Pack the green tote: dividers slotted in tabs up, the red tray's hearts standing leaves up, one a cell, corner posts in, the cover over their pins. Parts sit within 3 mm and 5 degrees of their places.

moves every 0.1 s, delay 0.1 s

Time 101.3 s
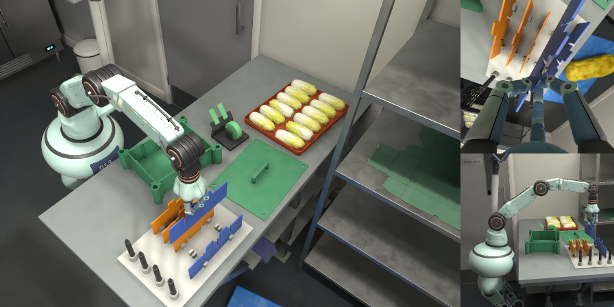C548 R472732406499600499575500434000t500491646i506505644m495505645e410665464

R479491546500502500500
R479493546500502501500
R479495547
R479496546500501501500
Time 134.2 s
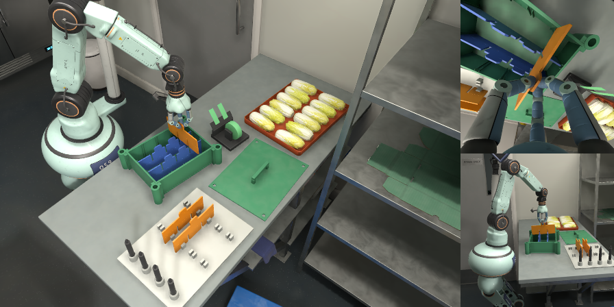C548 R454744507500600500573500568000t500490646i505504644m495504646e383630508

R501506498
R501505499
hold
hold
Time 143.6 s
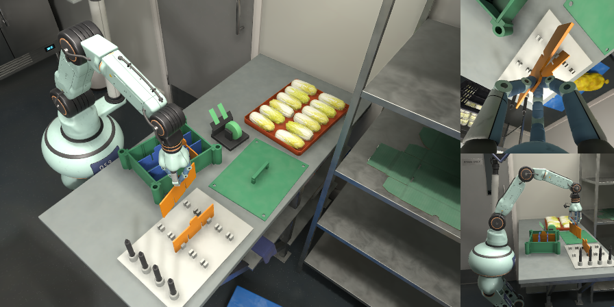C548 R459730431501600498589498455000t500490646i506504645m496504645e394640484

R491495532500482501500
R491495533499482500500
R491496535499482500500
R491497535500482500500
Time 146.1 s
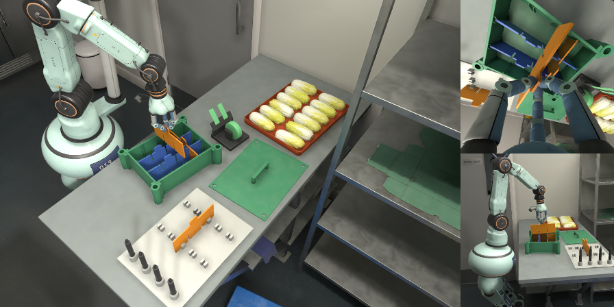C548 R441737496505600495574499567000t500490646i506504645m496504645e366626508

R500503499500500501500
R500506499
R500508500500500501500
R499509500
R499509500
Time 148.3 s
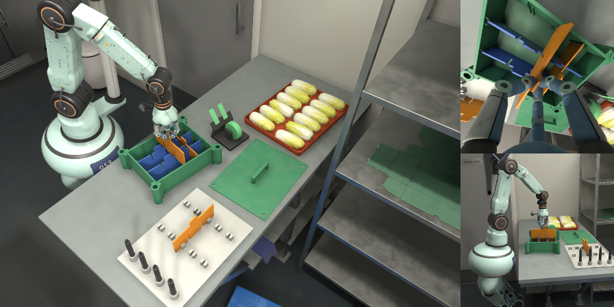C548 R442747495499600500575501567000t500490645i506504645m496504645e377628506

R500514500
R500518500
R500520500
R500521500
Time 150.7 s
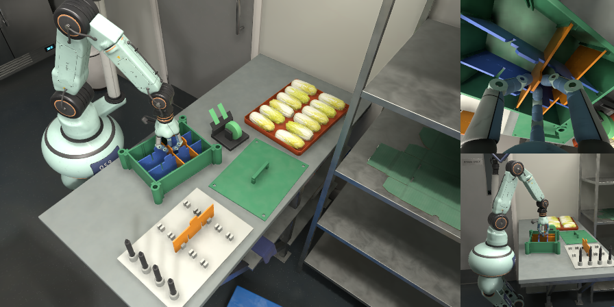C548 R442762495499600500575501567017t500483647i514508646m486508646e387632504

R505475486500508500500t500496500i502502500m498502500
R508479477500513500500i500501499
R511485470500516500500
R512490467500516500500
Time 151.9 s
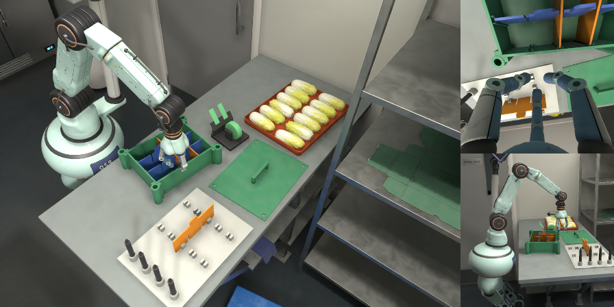C548 R455747458499600500600501509026t500479647i518511647m481511647e392636493

R514499462500518499500
R513500463499518500500
R513500462499518500500
R513500463499517500500
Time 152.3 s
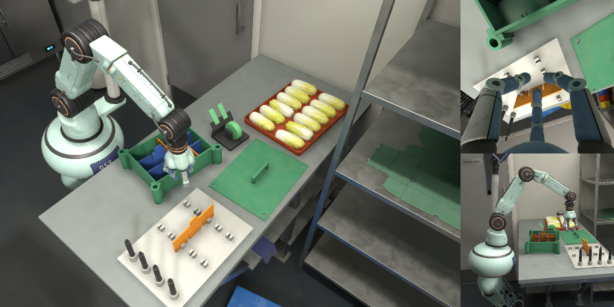C548 R461746441500600501598501481026t500479647i518511647m481511647e398643485

R513501464499517500500
R513503465499517499500
R512504465500517499500
R511506466500516500500
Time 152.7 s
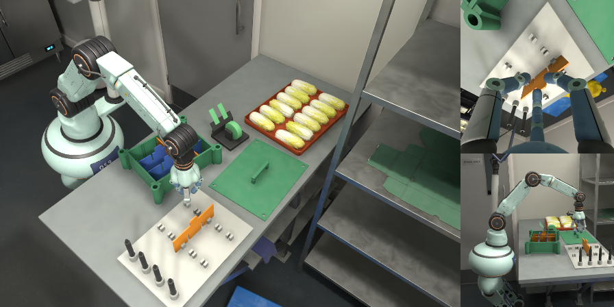C548 R467747425500600500590500456026t500479647i518511647m481511647e404651476

R510509471499514500500
R508512479499511499500
R505512488499507499500
R502509495
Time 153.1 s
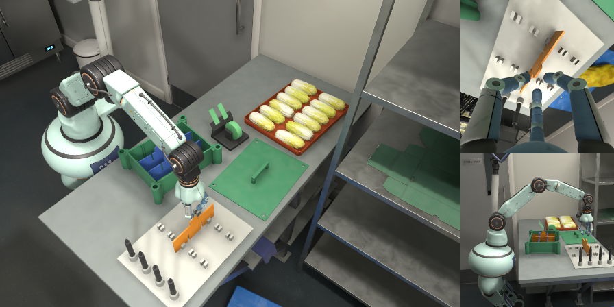C548 R471750413500600500579500438026t500479647i518511647m481511647e409661468

R500504499500501500500
R500501500
hold
hold
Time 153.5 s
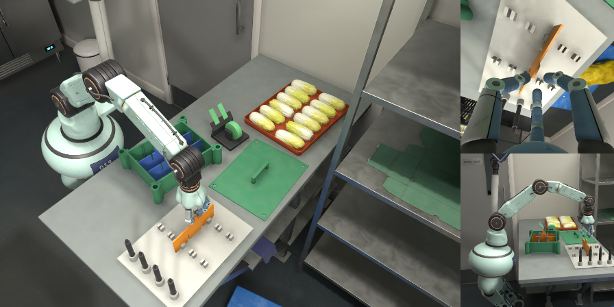C548 R472753412500600500577500436026t500479647i518511647m481511647e410663467

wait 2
R500503500
R500507500
R500513500
R500517500
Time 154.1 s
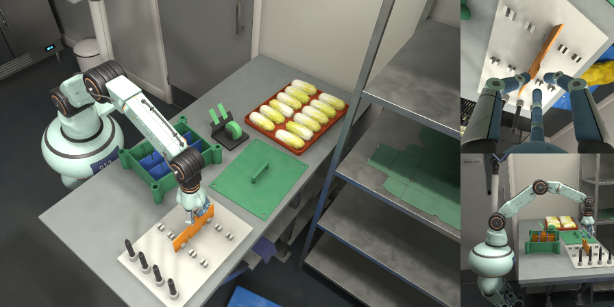C548 R472754412500600500577500436026t500479647i518511647m481511647e410663466

R500518500
R500515500t500506500i496497500m505497500
R500510501
R500506500t500506500i496497500
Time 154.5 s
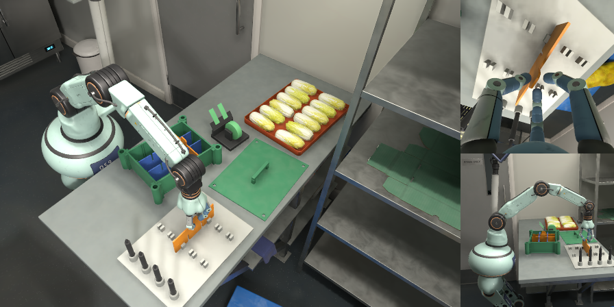C548 R472762412500600500577500436022t500482647i517509647m483509647e412666465

Rt500506500i495497500m505497500
Rt500505500i495498500m505497500
Rt500506500i495498500m505497500
Rt500501500i495497500m505497500
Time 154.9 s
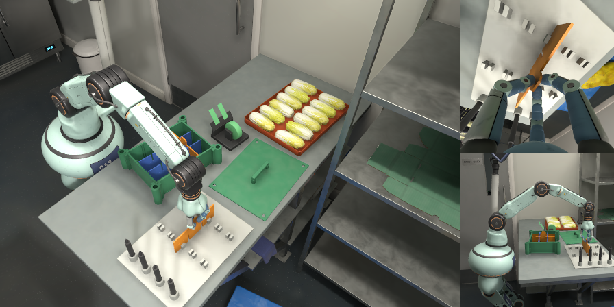C548 R472763412500600500577500436010t500488647i512507647m488507647e412666465

Rt500500499i495497499m501500499
Ri494496499
Rt500504498i498498498m503498498
R500495500t500515493i485491490m517490490
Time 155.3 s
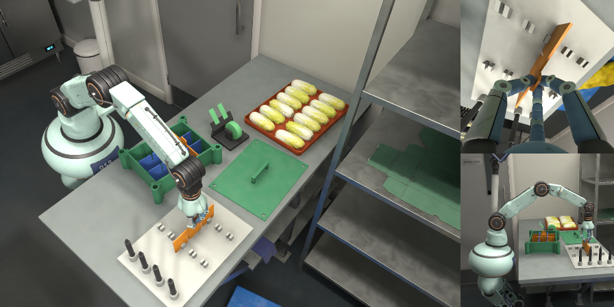C548 R472763412500600500577500436007t500487647i508505647m490506647e412666465

R500488500t500525486i474484478m528483479
R500477501t500530480i468480469m533480470
R500469500m530480471
R500463500m531480470
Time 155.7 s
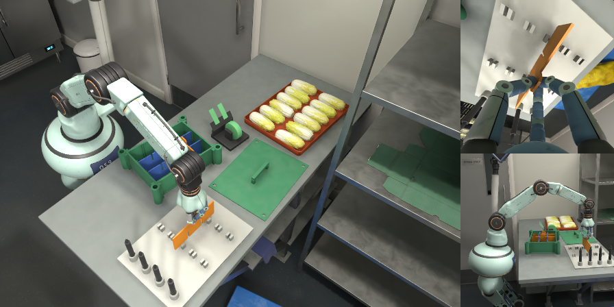C548 R472756412500600500577500436000t500491646i506505646m495505645e411664466

R499461500m530480471
R499462502500499500500
R497464504500497500500
R494470511499492500500
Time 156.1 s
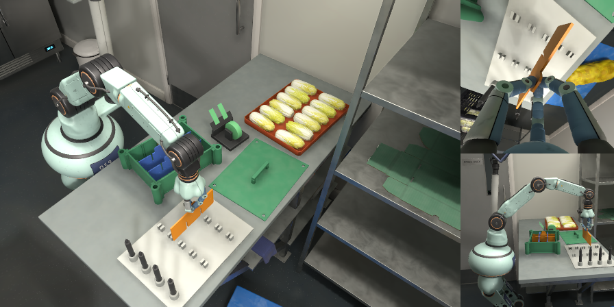C548 R471740412500600500578500437000t500491646i505505646m495505645e408659468

R490476518499488500500
R486483525500485500500
R483488529500484501500
R483491531499483501500
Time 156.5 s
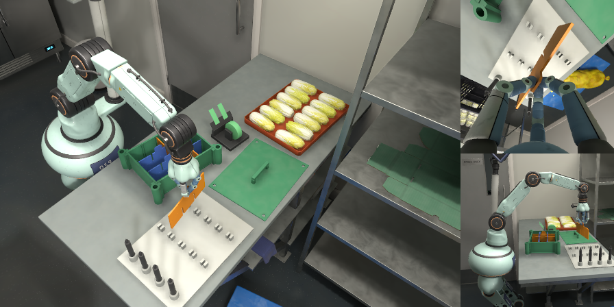C548 R467731419501600499586499450000t500491646i505505646m495505645e402650475

R482493532499482500500
R481495532499482500500
R481495532500482500500
R481496532500483501500
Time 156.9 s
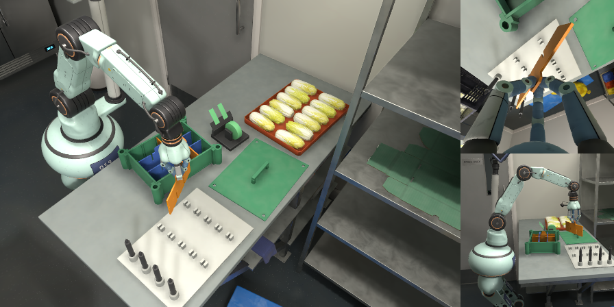C548 R458728434501600497597498477000t500491646i505505646m495505645e393639486

R481497532499483501500
R482497532499483500500
R482497532500483500500
R482498531500483501500
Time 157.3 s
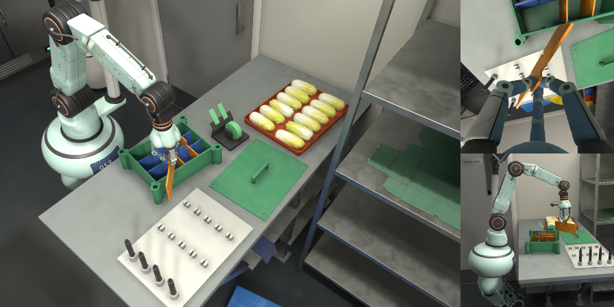C548 R450726448502600496600498503000t500491646i505505646m495505645e383632495

R482499531500483501500
R481500532500482500500
R481500532499482500500
R481500533499482500500
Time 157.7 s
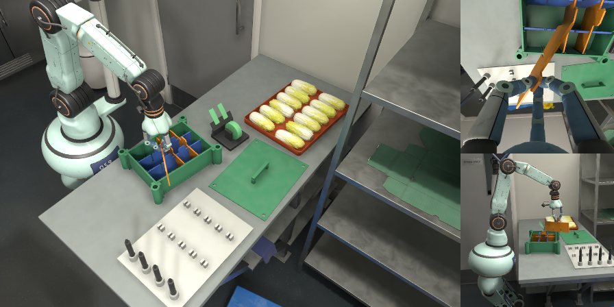C548 R442726462503600496596498529000t500491646i505505646m495505645e373628503

R482501533500483500500
R482503531500483500500
R482505530500483501500
R484509527500485501500
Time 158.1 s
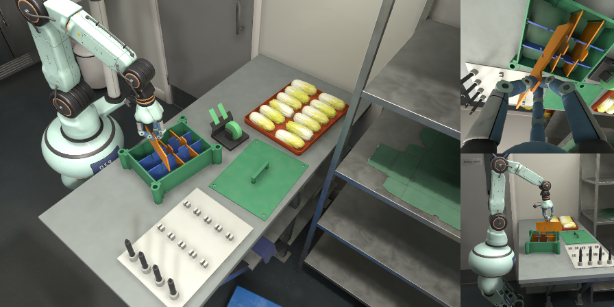C548 R434727476505600495585499553000t500491646i505505646m495505645e362626510

R487514523500487500500
R492517515500491500500
R496518507500495500500
R499514503
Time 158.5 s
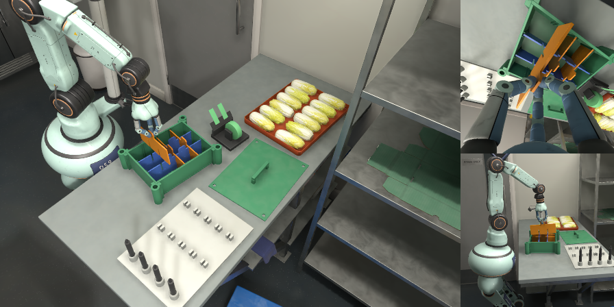C548 R429733484505600495575499566000t500491646i505505646m495505645e356625512

R500508501
hold
hold
R500500500
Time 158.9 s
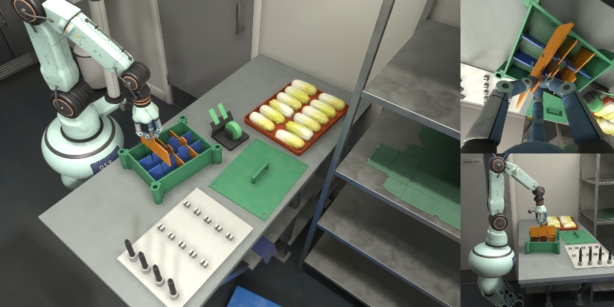C548 R429737485505600495574499567000t500491646i505505646m495505645e358625511

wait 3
R499503499500500501500
R499507499
R499509499
R499509500500500501500
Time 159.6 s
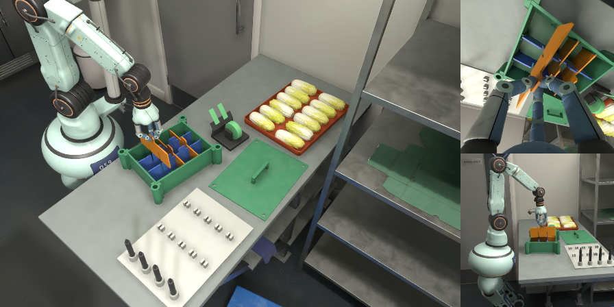C548 R429738484504600495574500567000t500491646i505505646m495505645e359625511

R499509500
R499508501
R499505501
R498503502
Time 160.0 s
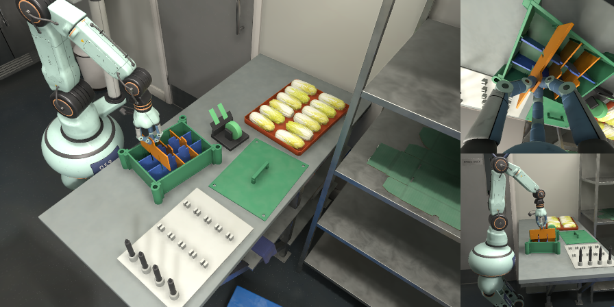C548 R429742484504600496574500567000t500491646i505505646m495505645e362626510

R499503500502500501500
R501504498503500502500
R503505497503500503500
R503506498503500503500
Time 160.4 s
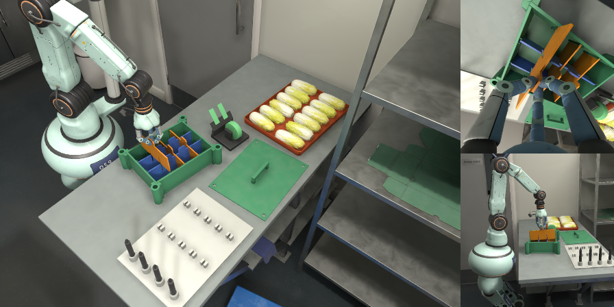C548 R429744484502600498574500567000t500491646i505505646m495505645e364626509

R502506498
R501506498
R501504499
hold
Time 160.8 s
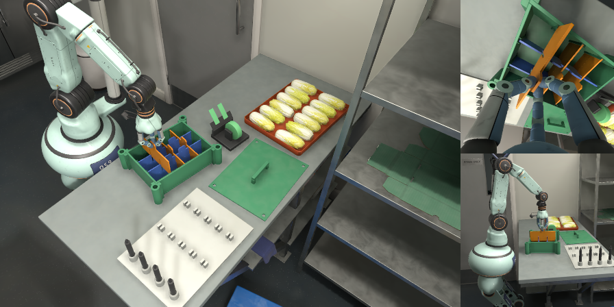C548 R429746484500600501574500567000t500491646i505505646m495505645e368627507

hold
R500500500
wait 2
R500502500500500501500
R500505500
R500510500
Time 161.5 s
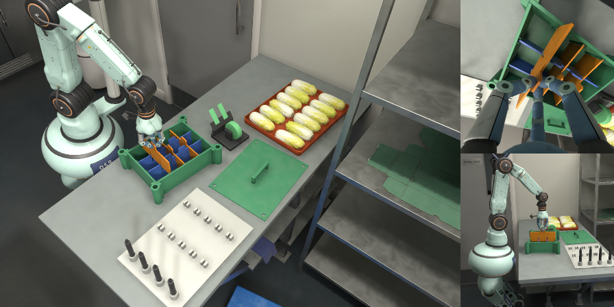C548 R429747483499600500574500567000t500491646i505505646m495505645e369627507

R500515500
R500518500
R500520500
R500521500
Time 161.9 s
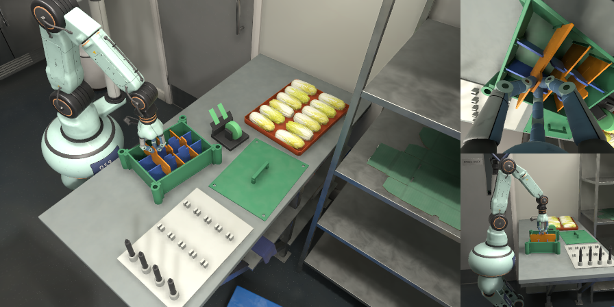C548 R429754483499600501574501567000t500491646i505505646m495505645e373628505

R500519500
R500515500
R500512500
R500508500
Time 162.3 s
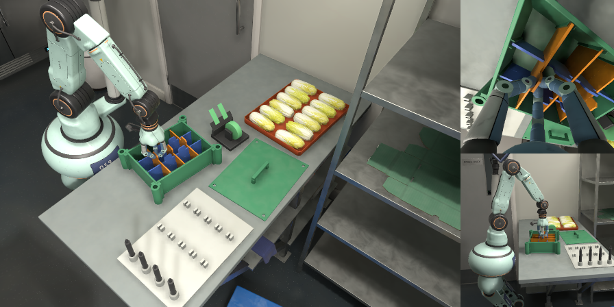C548 R430761483499600501574501567000t500491646i505505646m495505645e380630502

R499504500
hold
R500501500
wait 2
Rt500515491i482489487m517489487
Rt500499500i499500500m501500500
Rt500498500i502501500m498501500
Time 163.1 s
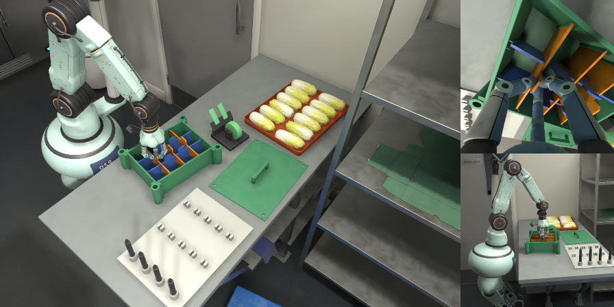C548 R429763483499600500574501567000t500490646i506505646m495505645e382630501

Rt500496500i503502500m497502500
Rt500494500i506503500m494502500
Rt500493500i507502500m493502501
Rt500497500m493502501
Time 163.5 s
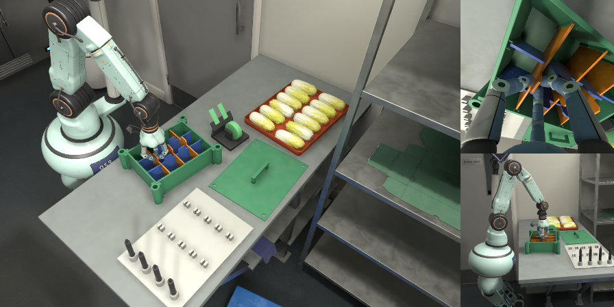C548 R429763483499600500574501567010t500485646i510508646m491507645e382631501

Ri505501501m493502502
R500498500i506501502m492502502
R500494500i507501502m491502502
R499487501i507502502m491502502
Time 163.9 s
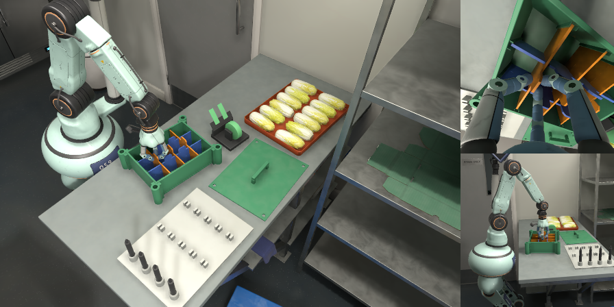C548 R429763483499600501574501567015t500483646i512508646m488508645e381630501

R497480502i504501501m493502502
R491476504i499500500m500500501
R484477508m503499500
R478482510m504499499
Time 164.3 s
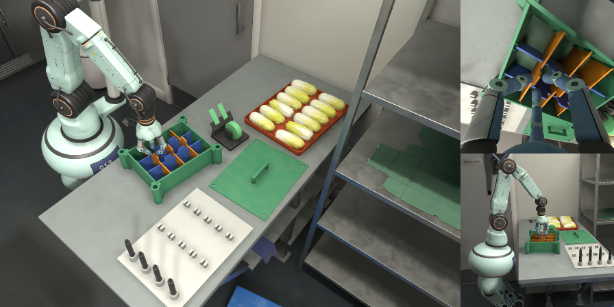C548 R428755484499600500574501567023t500483646i517509647m481510647e374628505

R476488511m503499499
R478491510
R485494507m501500500
R492497504
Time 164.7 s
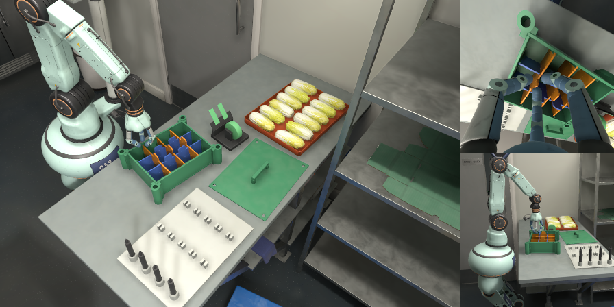C548 R417749489499600500574500567019t500483646i515508647m485508647e360625510

hold
R499500500
hold
hold
B500501500
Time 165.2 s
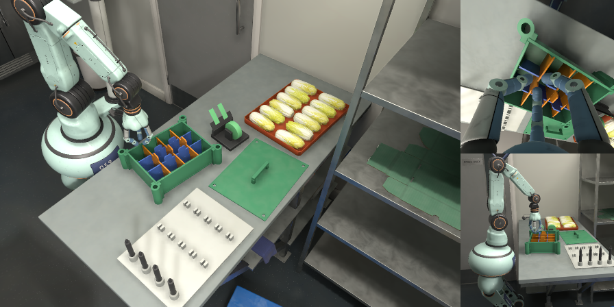C548 R416748490499600500574501567019t500483646i515508647m485509647e358625511

B500502500
B500504500
B500507500
B499510500
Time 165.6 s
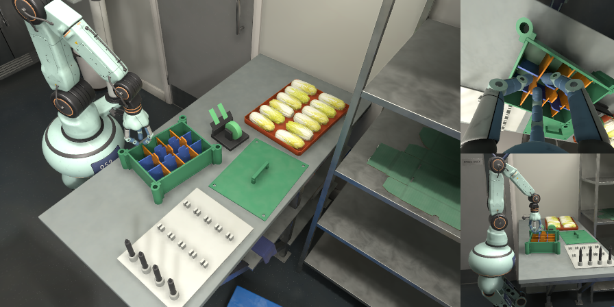C548 R416748490499600501574501567019t500483646i515508647m485509647e358625512

B499512500
B499515500
B500517500
B500519500
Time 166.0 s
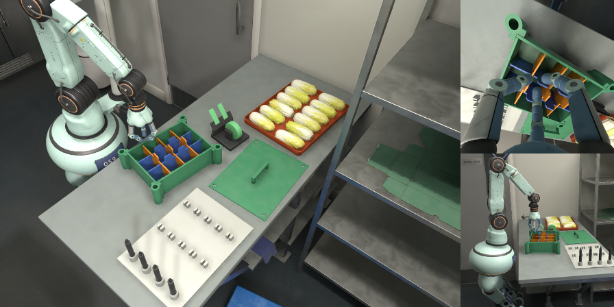C548 R419748494499600500574501567019t500483646i515508647m485509647e361625516

B499520500
B499523500
B499525500
B499526500
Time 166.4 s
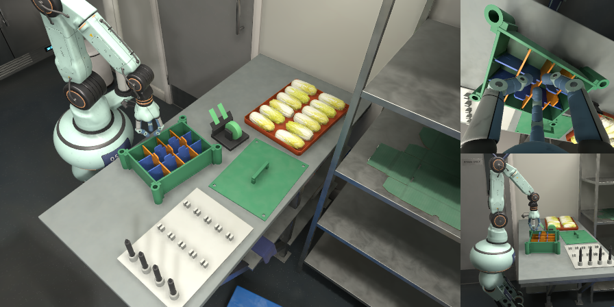C548 R425748503499600500574501567019t500483646i515508647m485509647e367625523

B499528500
B499530500
B499532500
B499534500
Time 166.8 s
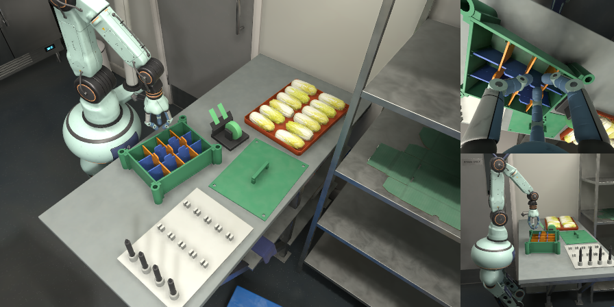C548 R433748512499600501574501567019t500483646i515508647m485509647e374625533

B499535500
B499536500
B499537500
B498538500
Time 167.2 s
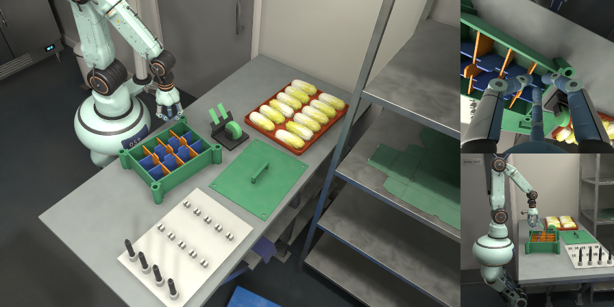C548 R442748525499600500574501567019t500483646i515508647m485509647e383625545

B498539500
B499539500
B499540499
B499541499
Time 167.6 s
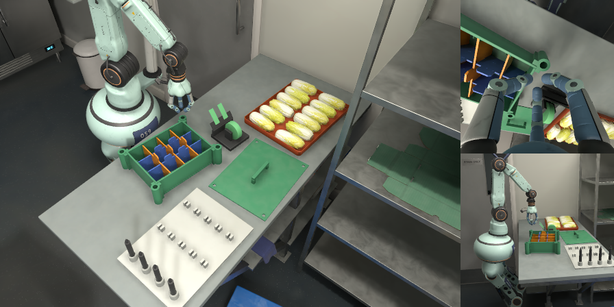C548 R452748538499600500574501567019t500483646i515508647m485509647e393625558

B499541500
B498540500
B498540500
B499540500
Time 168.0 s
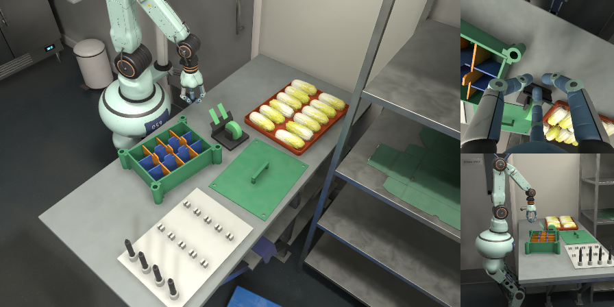C548 R463748552499600500574501567019t500483646i515508647m485509647e404625572

B499540500
B499540500
B498539500
B498538500
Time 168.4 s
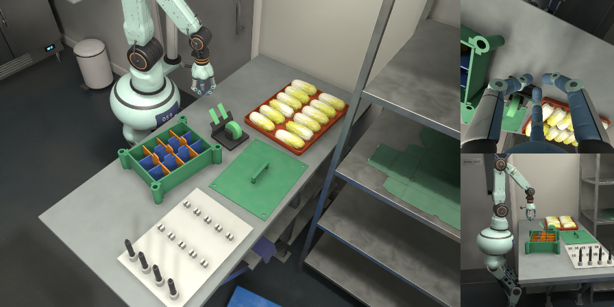C548 R473748566499600500574501567019t500483646i515508647m485509647e414625586

B499537500
B499536500
B499535500
B499533500
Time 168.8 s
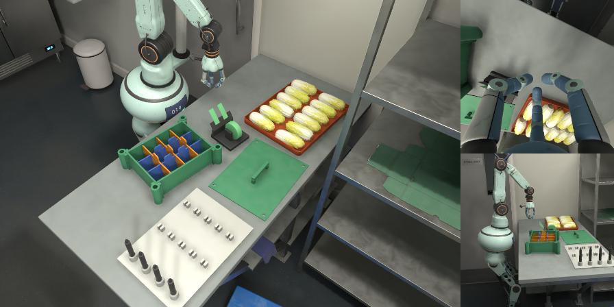C548 R483748579499600500574501567019t500483646i515508647m485509647e424625599

B499532500
B499531500
B499529500
B499527500
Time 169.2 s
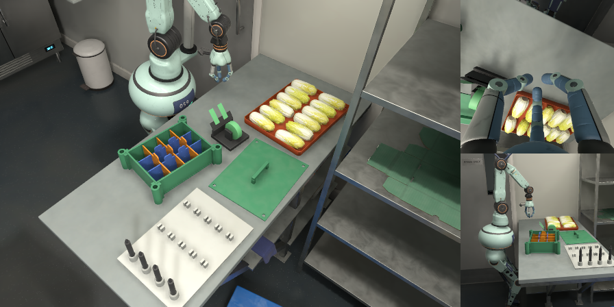C548 R491748590499600500574501567019t500483646i515508647m485509647e432625610

B499525500
B499523500
B499521500
B499519500
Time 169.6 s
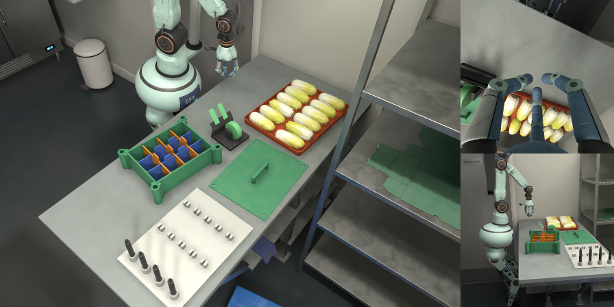C548 R498748598499600500574501567019t500483646i515508647m485509647e439625619

B499517500
B500515500
B500512500
B500509500
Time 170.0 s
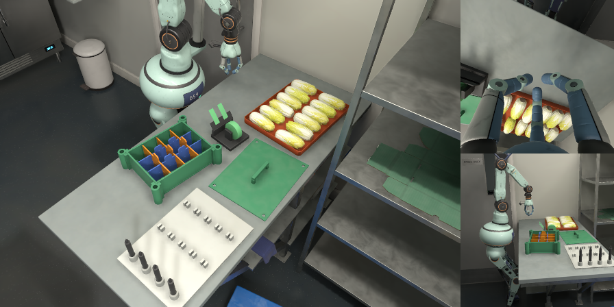C548 R502748604499600500574501567019t500483646i515508647m485509647e443625625

B500507500
B500505500
hold
hold
